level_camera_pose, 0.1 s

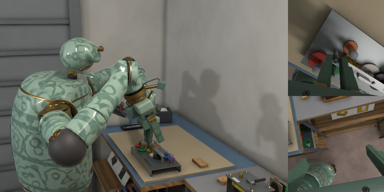R 29 364 1001, 39 91 14, 35 0 -94, 110. L 23 587 1506, 1 100 0, 66 0 -76, 15. Base. Camera 680, 0 24 97, 100 0 0
R507591500539591514535500406110 L506647626501600500566500424015 B500500500

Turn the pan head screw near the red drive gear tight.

L506647626501600500557500418015
